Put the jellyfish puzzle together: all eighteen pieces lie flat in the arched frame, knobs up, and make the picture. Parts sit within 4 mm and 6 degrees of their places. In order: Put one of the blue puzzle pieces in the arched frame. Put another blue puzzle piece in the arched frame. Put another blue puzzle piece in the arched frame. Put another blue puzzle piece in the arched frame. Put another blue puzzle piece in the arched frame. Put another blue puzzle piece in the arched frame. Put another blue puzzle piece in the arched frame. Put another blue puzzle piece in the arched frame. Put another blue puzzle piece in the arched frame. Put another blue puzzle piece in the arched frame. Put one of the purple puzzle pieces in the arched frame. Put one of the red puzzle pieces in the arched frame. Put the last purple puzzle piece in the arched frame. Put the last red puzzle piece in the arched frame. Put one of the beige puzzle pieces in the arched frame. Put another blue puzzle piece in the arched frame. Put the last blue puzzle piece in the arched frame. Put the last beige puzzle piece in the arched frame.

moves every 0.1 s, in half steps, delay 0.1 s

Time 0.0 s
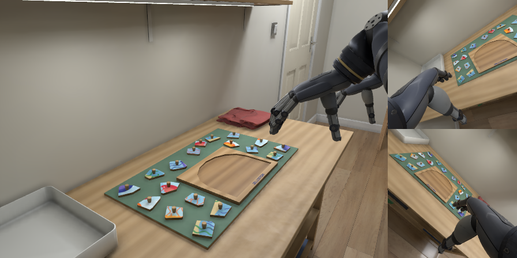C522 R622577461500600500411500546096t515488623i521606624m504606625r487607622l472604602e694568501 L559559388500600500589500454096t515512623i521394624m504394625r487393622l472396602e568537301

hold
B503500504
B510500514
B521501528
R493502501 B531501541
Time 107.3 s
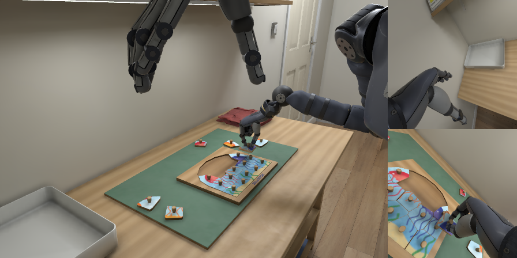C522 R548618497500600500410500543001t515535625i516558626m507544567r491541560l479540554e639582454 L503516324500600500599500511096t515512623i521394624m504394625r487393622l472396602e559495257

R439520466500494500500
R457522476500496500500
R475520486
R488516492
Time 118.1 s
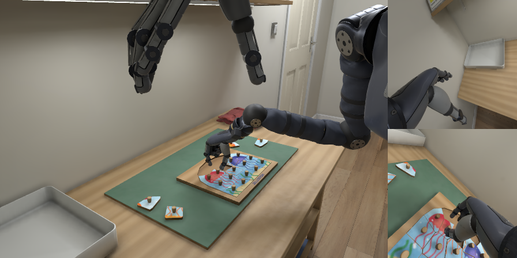C522 R517620463494600503408493539014t515526625i515566626m506544572r490540566l478540559e620588458 L503516324500600500599500511096t515512623i521394624m504394625r487393622l472396602e559495257

R440498418501428496500
R440500412500424494500
R438500411500422494500
R437500409498422496500
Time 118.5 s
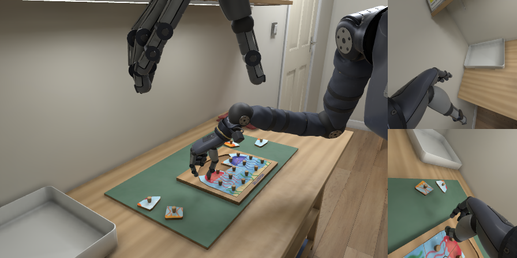C522 R504619444497600503401498486013t515528624i515567626m506544574r490540566l479539559e602583471 L503516324500600500599500511096t515512623i521394624m504394625r487393622l472396602e559494257

R437498412497424497500
R443498420497432497500e398484496
R452500431497440497500e410490480
R464510445499454499500
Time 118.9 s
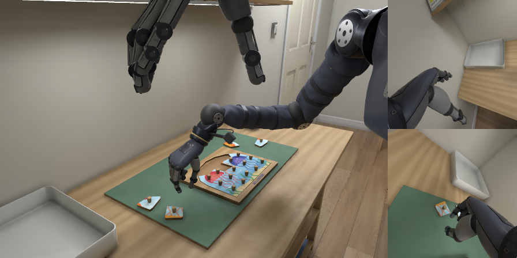C522 R492619426500600501422501437013t515528624i515567626m506544574r490540566l479539559e580579472 L503516324500600500599500511096t515512623i521394624m504394625r487393622l472396602e559494257

R473518462497468500500
R483520477497480500500
R492516488497490500500
R497510494
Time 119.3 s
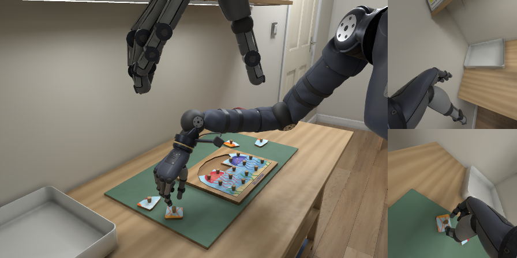C522 R487623419500600500438501421013t515528624i515567626m506544574r490540566l479539559e572579468 L503516324500600500599500511096t515512623i521394624m504394625r487393622l472396602e559494257

R501506499500500500500
R500502500
hold
R500500500
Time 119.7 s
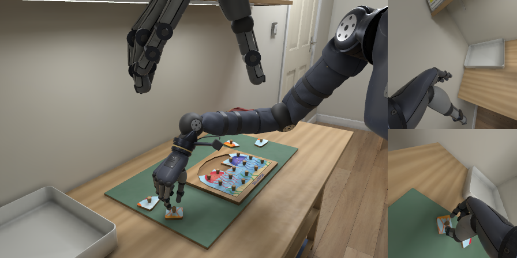C522 R486624418500600500439500421013t515528624i515567626m506544574r490540566l479539559e572579468 L503516324500600500599500511096t515512623i521394624m504394625r487393622l472396602e559494257

hold
R500502500i500499500
R500512500t500504499i500495499m500500499r500500499l500500499
R499522499t500501500i500498500m500500501r499500500l500500501
R500522500t500503500i500496499m500500499l501500500
R500514500t500500501i500498501m500500501r500500501l500500501
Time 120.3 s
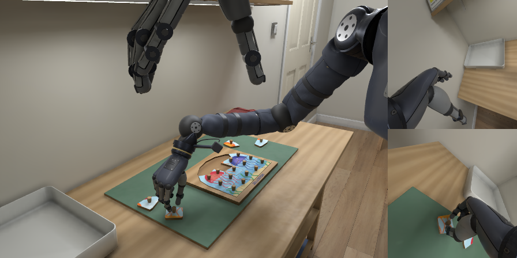C522 R486627418500600500439500421010t515529624i516564625m506544574r490540566l479539559e573580467 L503516324500600500599500511096t515512623i521394624m504394625r487393622l472396602e559494257

R500508500t500503500i500496500
R500504500t500504500i500496500
Rt500504500i501494500
Rt500504500
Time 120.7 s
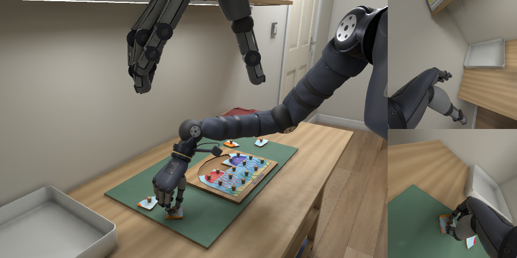C522 R486629419500600500439500421004t515532624i516560625m506544574r490540566l478539560e573580466 L503516324500600500599500511096t515512623i521394624m504394625r487393622l472396602e559494257

Rt500499500
Rt500504499i500496498m500500499r500500499l501500499
R500500500t500506498i500495497m500500497r500500497l501500497
R500488500t501508498i501494498
